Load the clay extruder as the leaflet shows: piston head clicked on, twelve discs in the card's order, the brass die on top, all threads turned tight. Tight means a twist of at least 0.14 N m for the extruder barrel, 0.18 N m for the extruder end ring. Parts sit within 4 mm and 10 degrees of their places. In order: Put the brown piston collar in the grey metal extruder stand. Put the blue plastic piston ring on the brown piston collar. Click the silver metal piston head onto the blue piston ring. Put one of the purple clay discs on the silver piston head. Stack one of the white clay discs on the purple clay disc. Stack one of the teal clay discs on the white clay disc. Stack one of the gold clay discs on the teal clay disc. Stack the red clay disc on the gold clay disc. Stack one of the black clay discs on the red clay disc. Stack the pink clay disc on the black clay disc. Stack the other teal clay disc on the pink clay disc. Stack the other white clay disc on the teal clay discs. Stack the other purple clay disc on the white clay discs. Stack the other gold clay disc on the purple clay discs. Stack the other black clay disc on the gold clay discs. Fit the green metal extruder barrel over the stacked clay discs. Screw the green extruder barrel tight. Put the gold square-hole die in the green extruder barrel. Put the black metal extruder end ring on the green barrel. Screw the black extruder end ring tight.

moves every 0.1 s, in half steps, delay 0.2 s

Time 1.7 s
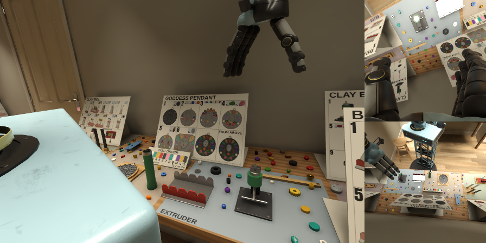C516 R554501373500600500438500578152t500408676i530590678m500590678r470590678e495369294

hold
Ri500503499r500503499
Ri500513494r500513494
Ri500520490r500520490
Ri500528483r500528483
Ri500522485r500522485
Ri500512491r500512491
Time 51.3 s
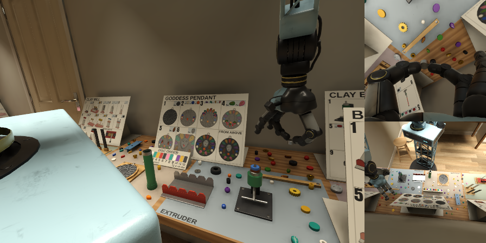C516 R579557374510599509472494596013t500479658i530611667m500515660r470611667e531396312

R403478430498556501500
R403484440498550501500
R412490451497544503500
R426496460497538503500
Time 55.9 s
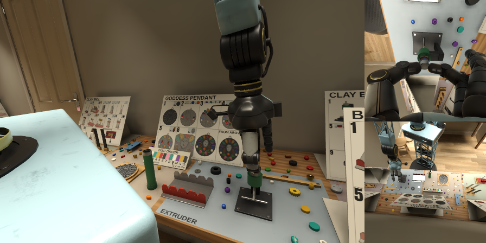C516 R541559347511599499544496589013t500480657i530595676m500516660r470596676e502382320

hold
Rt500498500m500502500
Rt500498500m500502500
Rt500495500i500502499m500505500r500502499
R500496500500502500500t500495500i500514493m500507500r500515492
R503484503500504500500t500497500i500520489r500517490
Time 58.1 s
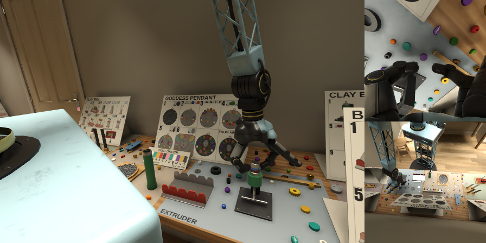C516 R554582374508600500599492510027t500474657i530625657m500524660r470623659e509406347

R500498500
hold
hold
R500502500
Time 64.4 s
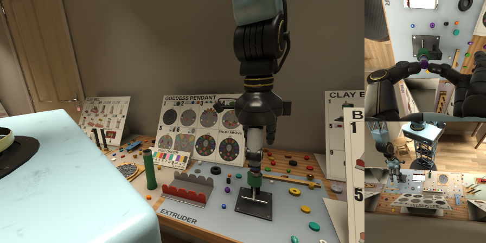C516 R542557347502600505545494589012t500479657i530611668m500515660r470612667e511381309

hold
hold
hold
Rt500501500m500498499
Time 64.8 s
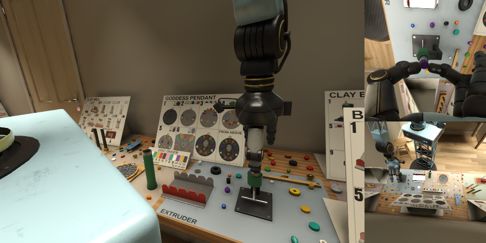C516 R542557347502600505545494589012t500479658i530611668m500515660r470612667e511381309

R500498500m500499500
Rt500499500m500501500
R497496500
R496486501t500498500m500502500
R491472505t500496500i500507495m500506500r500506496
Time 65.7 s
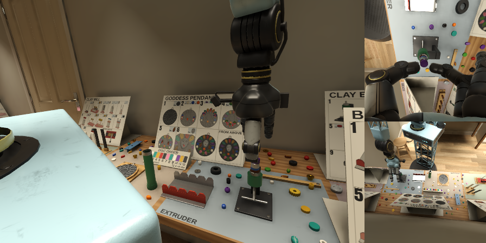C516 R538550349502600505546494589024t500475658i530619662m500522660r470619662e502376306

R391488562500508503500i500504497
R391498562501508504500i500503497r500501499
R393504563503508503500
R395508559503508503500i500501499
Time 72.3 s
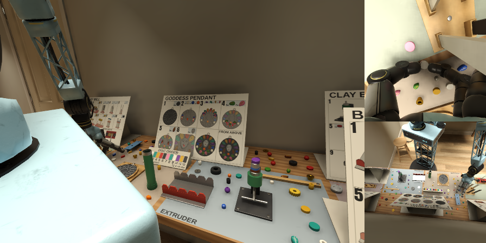C516 R388590432498599511577495563013t500479659i530621660m500515661r470625657e408424364

Ri500499501r500493506
R500498500t500503499i500499501m500496499r500492506
R502484499i500499500r500493506
R507468496r500494505
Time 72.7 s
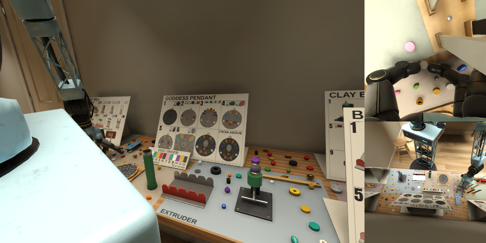C516 R388590432498599511577495563013t500478657i530618663m500514659r470619662e408424364

R523450486500498500500
R540438477500496500500i500495504r500501499
R564428465500494500500
R585428452498494501500
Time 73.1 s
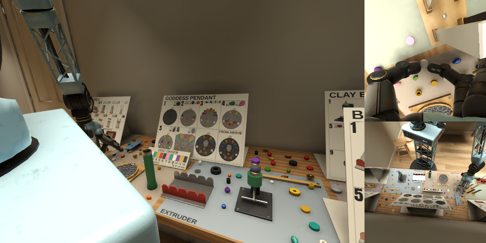C516 R393581430498599512577494564012t500479658i530616664m500514661r470613667e412415360

R599436444498494501500i500498501r500499501
R606444440498492501500
R609450438497490500500
R612454438497492500500i500499500r500502498
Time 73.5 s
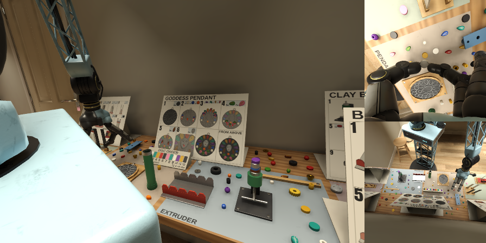C516 R412568419496599512573495568012t500479658i530611668m500514661r470615665e428399353

R612460438499492498500
R612464438499492498500
R612468438497490500500
R612470438497490500500
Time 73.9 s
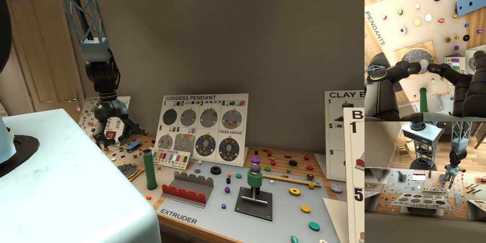C516 R432560408496599512569494572012t500479658i530610668m500514661r470613667e441390346

R612472438497492500500e573466453
R614474437497492500500e553470451
R615476435498492501500e541472453
R615478435498492501500e535474455
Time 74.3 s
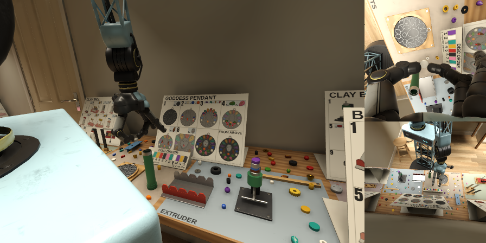C516 R458553393495599511564495577012t500479658i530610668m500514661r470612668e461380334

R615480435499492498500e531478459
R615482435499490498500e525484464
R614482437499490498500e523486471
R612486438499492498500e534490472
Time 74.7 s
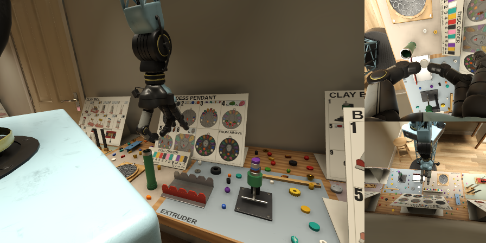C516 R483548380494599511559495581012t500479658i530610668m500514661r470612668e469375325

R612488438499492498500e547492472
R612490438497490500500e554496471
R614492437497490500500e555498472
R615496435499492498500e556502474
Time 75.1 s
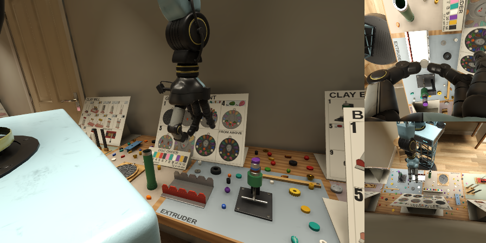C516 R506545367493599510553495584012t500479658i530610668m500514661r470612668e479373318

R612500438499492498500
R606504440499492498500
R592510447499494498500
R575514459499494498500
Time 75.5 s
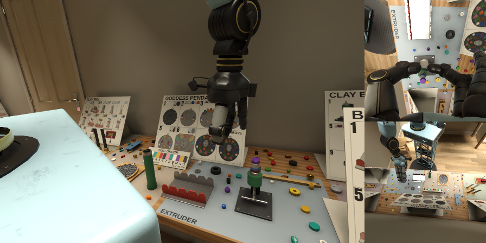C516 R526545356493599509549495587012t500479658i530610668m500514661r470612668e488374314

R551518471
R533522483
R515516493
hold
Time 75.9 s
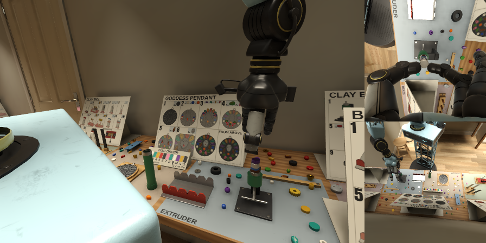C516 R540548348492599509545496589012t500479658i530610668m500514661r470612668e499377312

R499500498
R500500500
hold
R500506500
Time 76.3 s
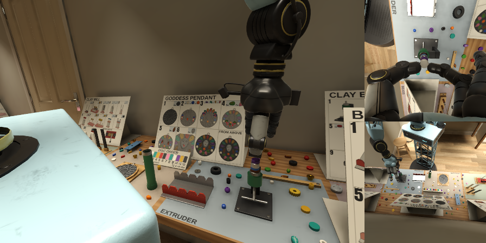C516 R542550347493599509546496589012t500479658i530610668m500514661r470612668e501378312

R502514499
R503518497
R503516497
R502512499
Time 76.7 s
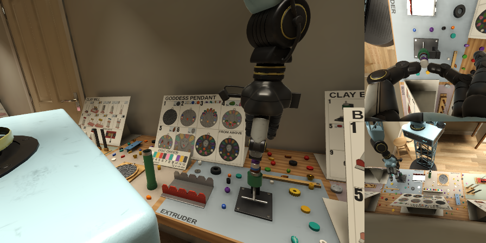C516 R542552347493599508546496589012t500479658i530610668m500514661r470612668e503379313

R500510500
R500508500
hold
R500502500
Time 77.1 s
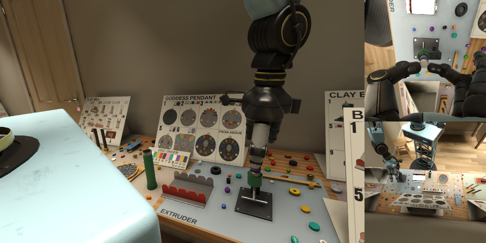C516 R542554347493599508546496589012t500479658i530610668m500514661r470612668e505381314

R500502500
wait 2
R500500500t500502499
Rt500501500m500498499r500502499
Rt500499500m500501500r500501500
R500496500500498500500
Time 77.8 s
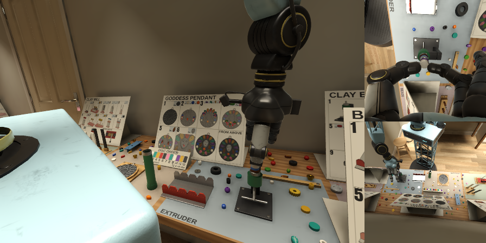C516 R542555347493599508546496589012t500479658i530610668m500514661r470612668e506381314

R500484503500494500500
R499472508500490500500t500497500i500504497m500504500r500503498
R499468521499478498500t500494500i500509494m500508500r500508494
R498472533500464497500t500494500i500510493m500508500r500507495
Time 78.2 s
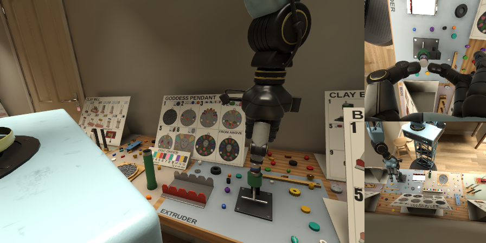C516 R542552347493599508543496590014t500478658i530610668m500515661r470612668e505380314

R501482546499450496500t500497500i500508494r500506495e485500513
R499494552499440496500i500506495r500506495e495508522
R499508558501436494500i500505496r500506495e509516526
R497518559502434496500e517520527
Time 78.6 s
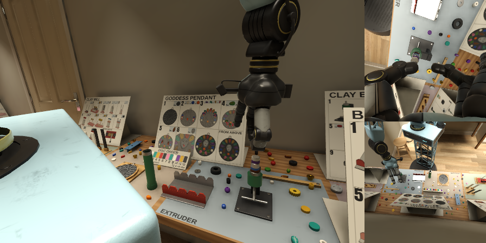C516 R542548355493600506515495599027t500473658i530620660m500523661r470619662e501378314

R498528557503434495500r500502498
R499538558503434495500
R499554558505434496500
R500568557505436496500r500503497
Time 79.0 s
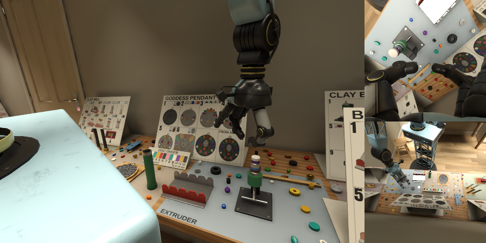C516 R542553368494600504462494592027t500473658i530625657m500524661r470623659e505385322

R500582550505444496500
R498590541503454497500
R498586525504470499500
R500574516504484499500
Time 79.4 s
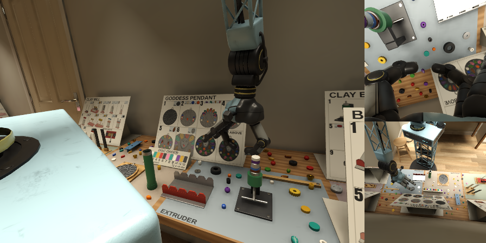C516 R541569379494600503427494569027t500473658i530625657m500524661r470622659e516397332

R499554506503492497500
R500538503
R500520500
hold
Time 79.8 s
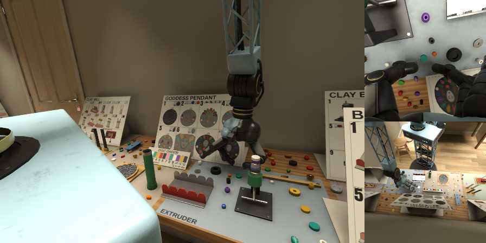C516 R541581381495600504422493562027t500473658i530625657m500524661r470622659e522405337

hold
hold
R500500500
R501504502501500502500
R503508503
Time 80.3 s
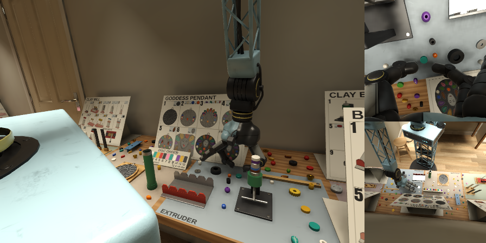C516 R541583381495600504422493562027t500473658i530625657m500524661r470622659e522407338

R504510505501500502500
R502510506501500502500
R501510504
R501512502
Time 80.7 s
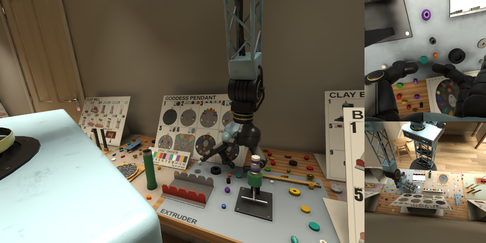C516 R542584382494600505422492562027t500473658i530625657m500524661r470622659e524408338

R500512500
R500512500
R500510500
R500510500
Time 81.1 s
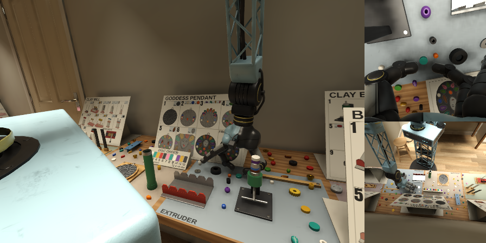C516 R542587382493600505422492562027t500473658i530625657m500524661r470622659e526411338

R500512500
R502512499
R499508498
R496504495
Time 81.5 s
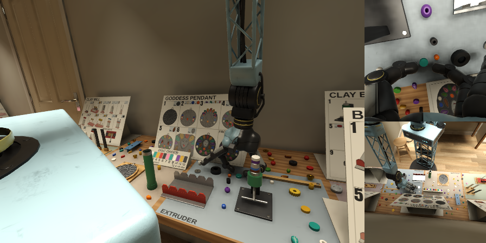C516 R542589382494600505422492562027t500473658i530625657m500524661r470622659e527413340

R495502494
hold
hold
hold
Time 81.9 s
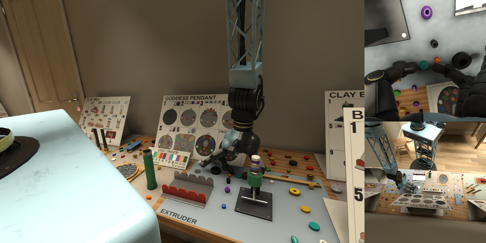C516 R541590382494600505422492562027t500473658i530625657m500524661r470622659e527413340

Rt500503500m500497500r500502498
Rt500505500m500494500
Rt500505500
Rt500504500m500494500r500503497
Rt500503500m500494499
Rt500503500m500494500
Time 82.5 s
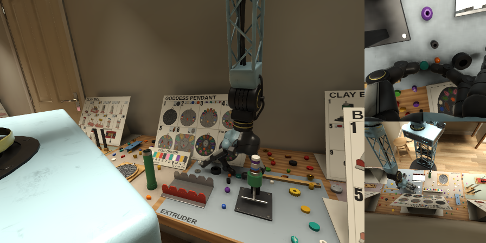C516 R541590381494600505422492562019t500477658i530625657m500519661r470621660e527413340

Rt500499499m500499499
Rt500500498i500496503m500498498r500502498
Ri500493506r500499500
Rt500503499i500493506m500497499r500498501
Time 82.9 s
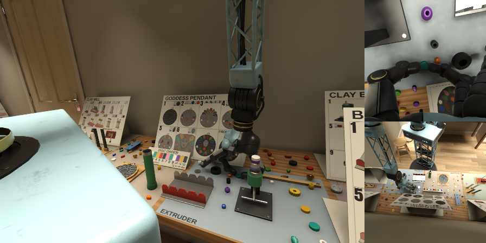C516 R541590382494600505422492562013t500479658i530625657m500515661r470621661e527413340

R500494500i500493506r500499501
R500480500t500502500i500494505r500501499
R500460497500504500500i500496503e483470486
R501438492500510500500i500499501m500497499e471450475
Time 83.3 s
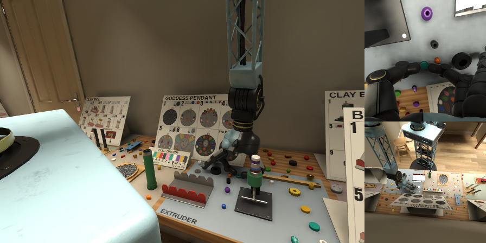C516 R541590381494600505422492562012t500479657i530617663m500515660r470615666e527413340

R499418483500518500500r500498501e461434462
R500400472500532500500r500496503e448420450
R498392457498546501500i500502498r500495503e437414443
R499396449498558501500
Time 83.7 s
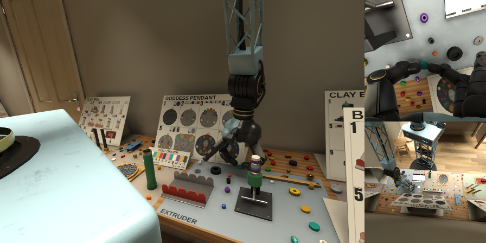C516 R541576379495600506428492569012t500479658i530615666m500515660r470615665e518399332

R500408443498564501500
R501422439497568500500
R501436439497568500500
R500448440498568501500
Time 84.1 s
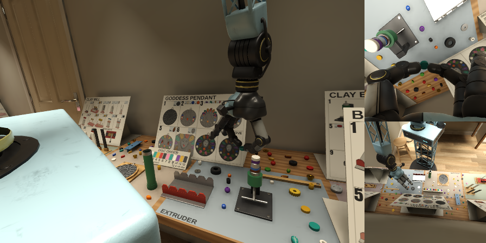C516 R541557370497600508458492590012t500479658i530612667m500515660r470611667e508386322

R500460443497566503500
R501472445497562503500
R500486450497556500500
R501500457497548500500
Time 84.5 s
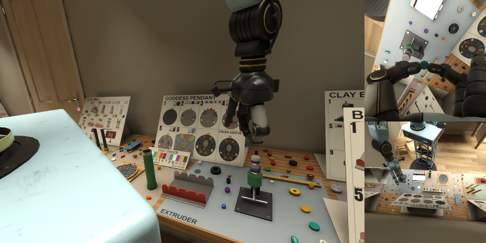C516 R541545357500600508506492600012t500479658i530612668m500515660r470611667e496377314

R500512469497536500500
R500524482498522501500
R500526490498512501500
R501516494
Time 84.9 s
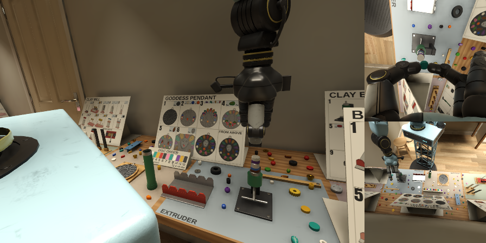C516 R542544349503600506540493591012t500479658i530612668m500515660r470611667e492375313

hold
hold
hold
R500508500
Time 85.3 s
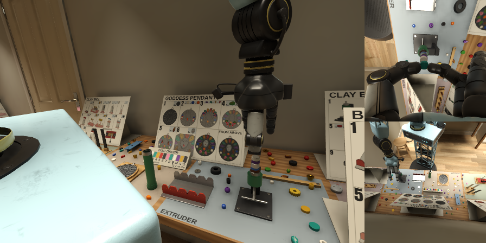C516 R541548347502600505545494589012t500479658i530612668m500515660r470611667e494376315

R498516501
R498518501
R500514500
R500512500
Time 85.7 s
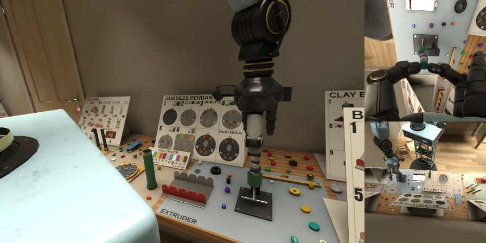C516 R541550347502600505545494589012t500479658i530612668m500515660r470611667e495377316

R500510500
R500506500
R500502500
hold
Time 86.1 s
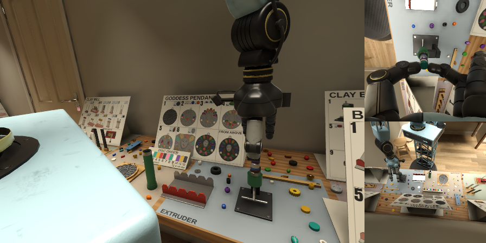C516 R541552347502600505545494589012t500479658i530612668m500515660r470611667e497379317

hold
Rt500501500i500503498m500498499
Rt500499500i500501500m500499500e494500505
Rm500501500
R500496500t500499500
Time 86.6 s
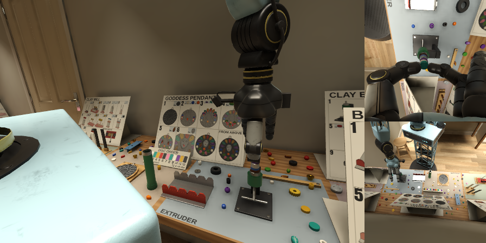C516 R541553347502600505545494589012t500479658i530612667m500514660r470611667e497379318

R497484500t500498500i500500501m500503500r500501499
R492472499500496500500t500495500i500507495m500507500r500507495
R470458504500490500500t500492500i500509493m500510500r500510493
R448452509500484500500t500494500i500506496
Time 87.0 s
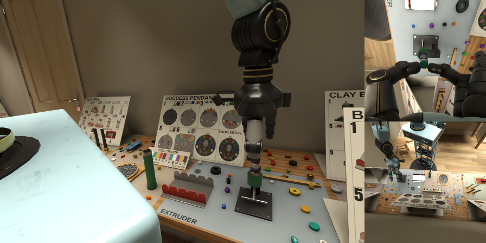C516 R541551347502600505545494589014t500478658i530613667m500516660r470611667e495378317

R418458517500476500500t500498500i500506495r500507495
R393470521499466498500i500506495r500504496
R378486528497460500500r500503497
R372498534498458501500
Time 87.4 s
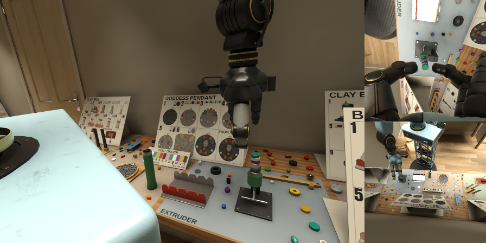C516 R528542350502600506531494595030t500472658i530620661m500525660r470622659e481371309

R373508538498458501500
R375514541498458501500i500502498
R377518545500458503500
R379522549500458503500
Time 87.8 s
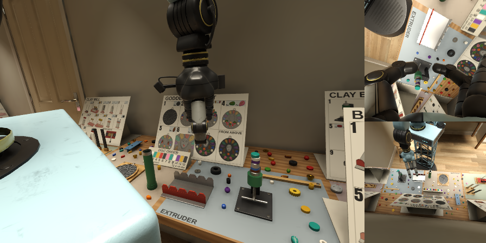C516 R505541356501600505505495600030t500472658i530623659m500525660r470624657e473369309

R382526552500460503500e462516548
R384528557501458502500i500503497
R385532562501458502500
R390534565501460502500
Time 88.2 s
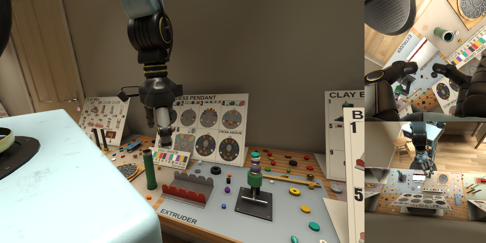C516 R480546365499600504476496597030t500472658i530623659m500525660r470624657e465371317

R393536568500460503500
R393538571498458501500
R398538574500460500500
R401540577501460502500
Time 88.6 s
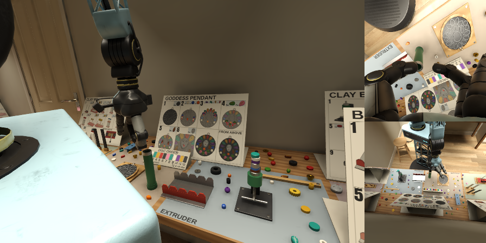C516 R456553379498600503448496585030t500472658i530623659m500525660r470624657e456377330

R405544579501460502500
R407546582501460502500e456558565
R408548584501462502500
R414550584503462500500
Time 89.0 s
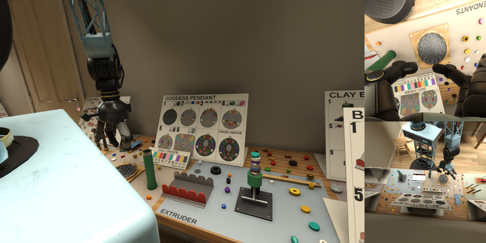C516 R435561394498600502425497566030t500472658i530622659m500525660r470624657e446387344

R424552581503466500500
R430550576501470502500
R446548563501474502500
R460544549503480500500
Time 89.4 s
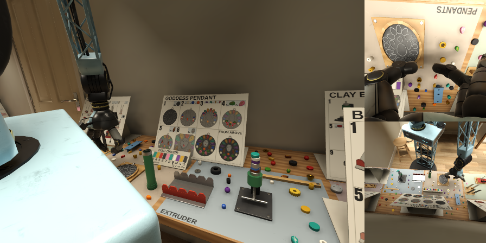C516 R417572412497600501410497544030t500472658i530622659m500525660r470624657e437401357

R476536530503488500500
R486526517501494502500
R496516508
hold
